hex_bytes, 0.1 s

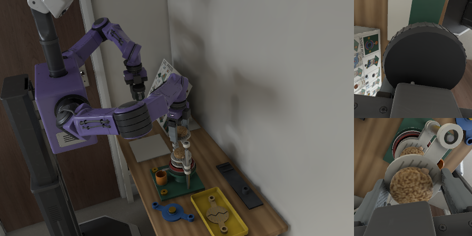R -35 728 1068, 0 100 0, -48 0 -87, 84. L -218 673 1303, 0 100 0, -95 0 -32, 31. Base. Camera 974, -3 52 85, 100 6 0

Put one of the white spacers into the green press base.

8097FE83F80080080036C800800800800800800C21800800800
